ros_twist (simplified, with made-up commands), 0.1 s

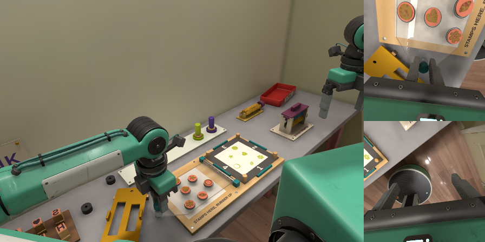R 466 -275 177, 0 0 -100, 0 -100 0, 110. L 416 271 42, 2 -1 -100, -91 -41 -1, 20. Camera 2 282 518, 84 -17 -51, -24 -97 -7

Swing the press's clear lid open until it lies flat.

right_twist: {linear: {x: -0.003, y: 0.009, z: 0.003}, angular: {x: 0.00, y: 0.00, z: 0.00}}
right_gripper: {position: 0.110}
left_twist: {linear: {x: -0.012, y: 0.013, z: -0.004}, angular: {x: 0.00, y: 0.00, z: 0.00}}
left_gripper: {position: 0.030}
